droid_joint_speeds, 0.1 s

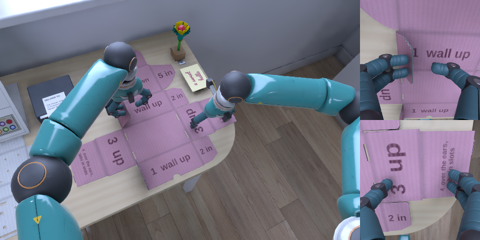R joints 97 70 -63 112 -102 86 -28, 531 -206 19, 17 -2 -99, 4 -100 3, 94, tips 0 -56 145, 12 55 147, -12 55 147. L joints 117 30 -72 54 -92 89 -39, 641 15 38, 1 -4 -100, 4 -100 4, 33, tips 0 26 129, 12 -25 130, -12 -25 130. Torso joints 320. Base. Camera 238 109 746, 39 -27 -88, -40 -91 11

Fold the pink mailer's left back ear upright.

[0.00, 0.00, 0.00, 0.00, 0.00, 0.00, 0.00, 0.23, 0.000, 0.000, 0.000, 0.000, 0.000, 0.000, 0.000, 0.000, 0.000, -0.09, 0.27, -0.12, 0.43, -0.10, 0.08, 0.16, 0.78, 0.000, 0.000, 0.000, 0.000, 0.011, 0.000, 0.000, 0.010, 0.001, 0.000, 0.000, 0.000, 0.00]
